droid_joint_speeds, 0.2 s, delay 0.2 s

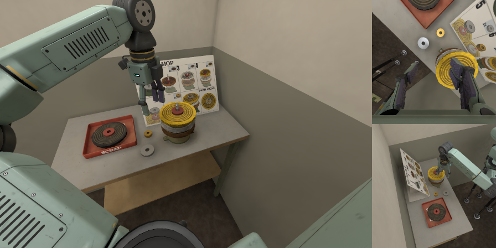R joints -44 117 66 102 58 105 -111, 633 -108 1041, 1 0 -100, 68 -73 1, 72. Torso joints 580. Camera 230 -37 1315, 66 -32 -68, -44 -90 0

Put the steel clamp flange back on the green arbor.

[-0.27, -0.30, 0.24, 0.46, 0.29, -0.28, 0.02, 0.40, 0.000]
